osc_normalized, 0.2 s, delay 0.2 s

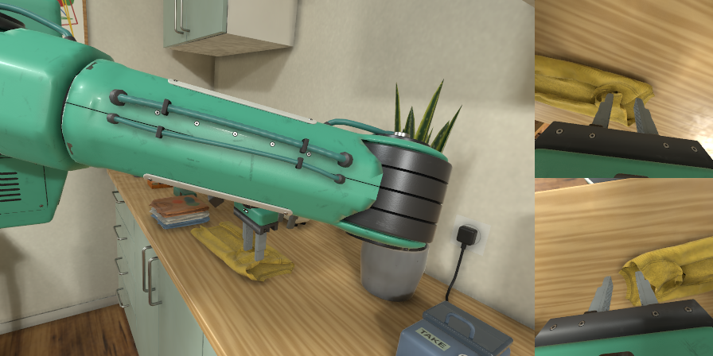R 498 -86 92, 8 7 -99, -4 100 7, 38. L 643 -9 112, -16 6 -98, 12 -99 -8, 34. Camera 135 -647 436, 55 80 -25, 83 -55 8

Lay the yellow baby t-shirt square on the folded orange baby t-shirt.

[0.016, 0.024, -0.051, 0.016, -0.024, 0.017, 0.31, -0.018, -0.123, -0.104, 0.011, -0.004, -0.026, 0.38]
